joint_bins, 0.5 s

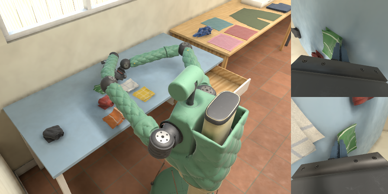R joints 100 48 -104 104 -71 42 -122, 825 -112 830, 22 62 -75, 10 75 65, 4. L joints 99 -11 -115 45 92 -113 -135, 921 -125 827, -6 66 -75, -10 -75 -66, 3. Torso joints 460. Base. Camera -353 895 2031, 48 -58 -66, -78 -63 -1

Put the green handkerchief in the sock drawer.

122 133 131 129 132 123 120 14 126 123 125 122 124 125 126 13 128 128 128 128
